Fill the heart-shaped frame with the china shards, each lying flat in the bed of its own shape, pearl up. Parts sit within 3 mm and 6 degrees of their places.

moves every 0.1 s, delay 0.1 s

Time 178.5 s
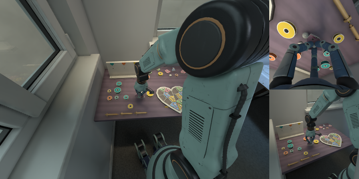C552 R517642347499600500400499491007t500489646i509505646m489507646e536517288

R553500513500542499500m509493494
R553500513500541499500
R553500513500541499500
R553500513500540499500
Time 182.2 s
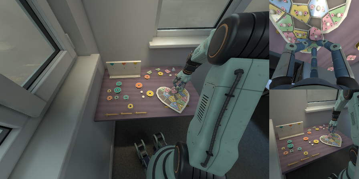C552 R588639363500600500496500600018t500483647i515508647m486509647e559524300

R499498499503494507500
R500497498504493509500
R500498499504493509500
R499501499503495506500
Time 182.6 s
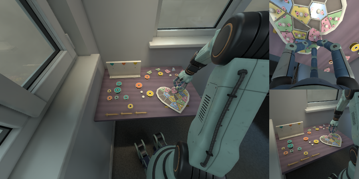C552 R587638363490599504488494599018t500483647i515508647m486509647e560523299

R500504500
R500504500
hold
hold
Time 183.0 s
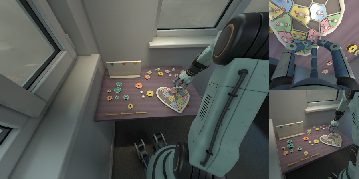C552 R587639363486599506485492599018t500483647i515508647m486509647e562524299

hold
R499508500
R497516500500500501500
R496520500
R497520500500500501500
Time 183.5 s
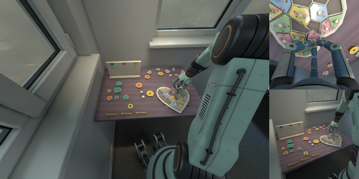C552 R587643363486599506485492599018t500483647i515508647m486509647e562525301

R498517500
R498512501
hold
hold
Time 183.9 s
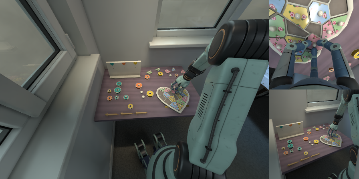C552 R585650363485599506485492599018t500483647i515508647m486509647e563528305

hold
hold
R500501500
R500502500
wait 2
Rt500505500i495498500m504497500
hold
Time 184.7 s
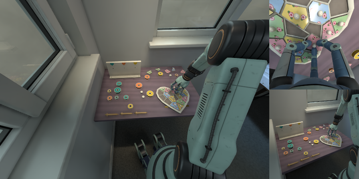C552 R585650363485599506485492599017t500483646i514508647m486509647e564528305

Rt500505500i495497500m504497500
Rt500505500i495497500m501500500
Rt500501499i499499499m501499499
Rt500503498i495497497m506497497
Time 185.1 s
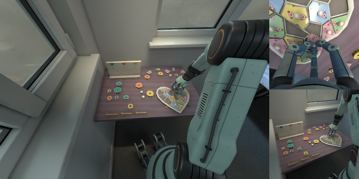C552 R585650363485599506485492599009t500488647i510506647m488507647e564528305

Rt500506496i491494494m511494494
Rt500507496i490494494
R500496499
R500487499t500506497
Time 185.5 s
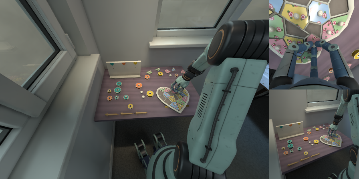C552 R585650363485599506485492599007t500489646i510505646m489506646e563528304

R502481500498502496500i490495495
R504481501495506489500
R505490502495506488500
R504505502497504492500
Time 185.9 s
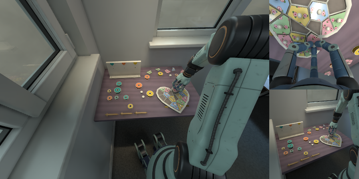C552 R587643363497600501490498600007t500488646i510505646m489506646e560525302

R502513501
R501511500
R500506500500500499500
R500504500
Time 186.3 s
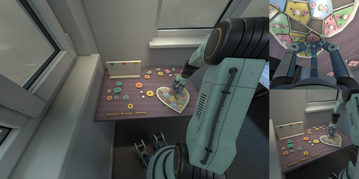C552 R588647363499600500492500600007t500488646i510505646m489506646e560527304

R500503500
hold
hold
R500500500
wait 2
R499502500500502500500
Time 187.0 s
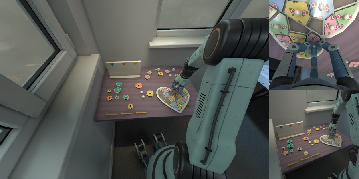C552 R588648363500600500492500600007t500488646i510505646m489506646e560527305

R498504500500503500500
R499505500
R500505500
R500504500
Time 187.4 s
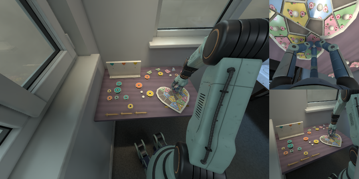C552 R587650363500600500495500600007t500488646i510505646m489506646e560528305

R500504500
R500503500
R500502500
Ri490496495
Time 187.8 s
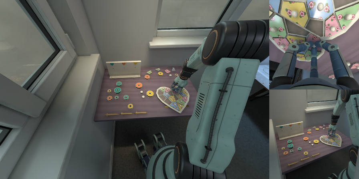C552 R587651363500600500495500600007t500488646i510505646m489506646e560528306

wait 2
Rt500503499i495498498m505497498
Rt500499500i499500500m501500500
R500500500t500498500i502501500m498501500
R500498500t500497500i503502500m497502500
R500490500
R499481503500499500500i503502500
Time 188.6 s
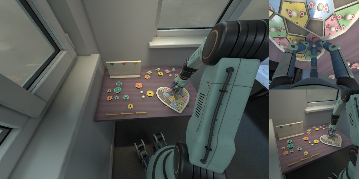C552 R587651363500600500494500600012t500486646i512506646m487507646e560528306

R496475512502495500500t500499500
R492473523504490500500t500499500
R488481534505485500500
R486492543506482499500t500499500
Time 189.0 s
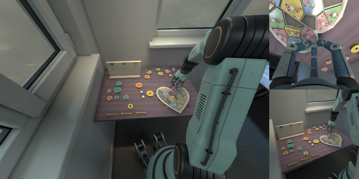C552 R585640370500600504484496599016t500484646i514508646m486508646e558526303

R485499548508480499500
R484500549509478498500
R484500548509477497500
R484500547509478497500
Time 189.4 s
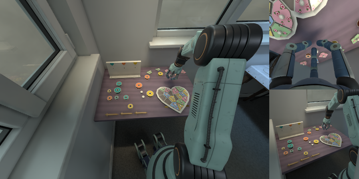C552 R579639391500599515454487588016t500483646i514508646m486508646e557531310

R484500548509477496500
R485500548509478495500
R484500548509479495500
R484501547509481495500
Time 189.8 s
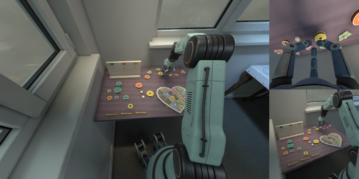C552 R572639412499597526427482566017t500483646i514508646m486508646e556540318

R485501545508484495500
R487501541506487496500
R490503533504491497500
R493506524503496498500
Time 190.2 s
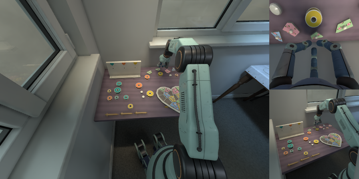C552 R566640433499594535412482545017t500483646i514508646m486508646e555556328

R496506512
R499505504501500500500
hold
hold
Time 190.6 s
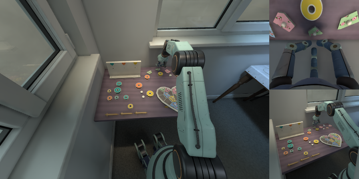C552 R565642436499593536412482544017t500483646i514508646m486508646e555559331

R500500500
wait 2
R500508499
R499517498500499501500
R499523498
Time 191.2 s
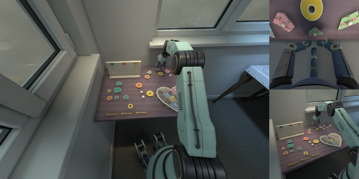C552 R565643436499593536412482544017t500483646i514508646m486508646e555560331

R500523499
R500519500
R499513500
R499506500
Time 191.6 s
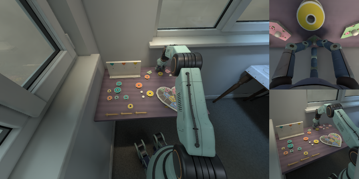C552 R565652435498593536412481543017t500483646i514508646m486508646e555563332

Rt500499501
hold
Rt500498502
Rt500502501i497498500m504498500
Rt500503501
Rt500504500i496498500m504498500
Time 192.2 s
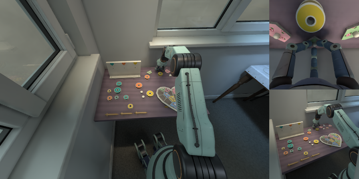C552 R565653436498593536412481543014t500486646i514508646m486507646e555563332

Rt500503501i497498500m504498500
R500503500i501500501m501500500
Rt500501499i497498498m505498497
R499503499t500503497i493496496m508496495
R496500492
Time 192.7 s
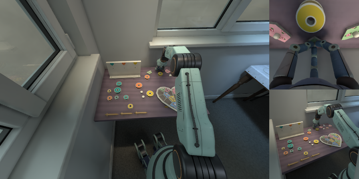C552 R565653436498593536412481543007t500490646i511507646m490506647e555563332

R492497483i495496497m507496496
R489496475t500503499i495497497
R487499471t500501500i498499499m503499499
R487500469t500501500
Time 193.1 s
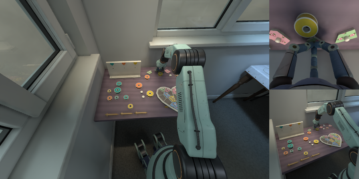C552 R561652427498593537412481543001t500491645i507504644m493504645e552552327

R487501470m503499499
R489502476t500500501i500500501m502499499
R492503483
R496503491
